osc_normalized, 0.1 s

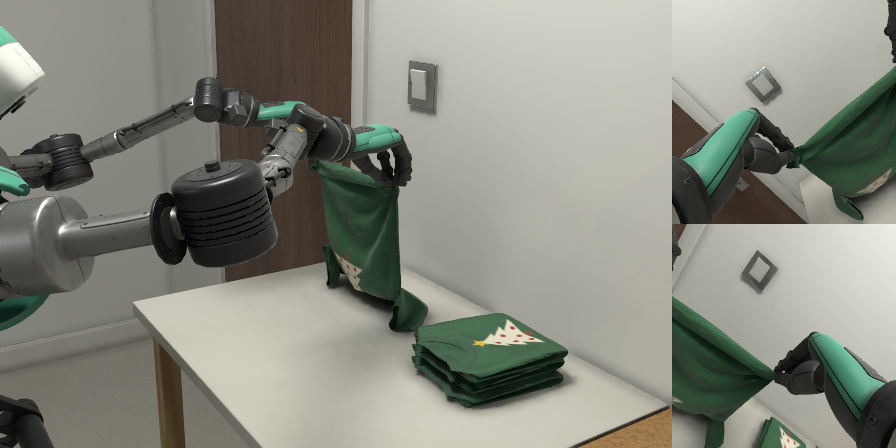R 705 -121 279, 56 7 -83, 81 15 56, 0, tips 15 41 125, 22 52 126, 4 49 125, -13 47 122, -28 49 109. L 706 121 278, 54 -12 -83, -81 18 -55, 0, tips 15 -37 125, 21 -51 126, 7 -52 127, -12 -47 122, -28 -49 109. Base. Camera -24 -1119 593, 51 81 -30, 85 -53 1

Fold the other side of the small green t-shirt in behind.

[-0.053, -0.005, -0.050, -0.005, 0.029, -0.001, 1.00, 0.000, 0.000, 0.000, 0.000, 0.000, 0.000, 0.000, 0.000, 0.000, 0.000, 0.000, 0.000, 0.000, 0.000, 0.000, -0.048, 0.000, -0.051, 0.009, 0.021, 0.002, 1.00, 0.000, 0.000, 0.000, 0.000, 0.000, 0.000, 0.000, 0.000, 0.000, 0.000, 0.000, 0.000, 0.000, 0.000, 0.000, 0.000, 0.000, 0.000]
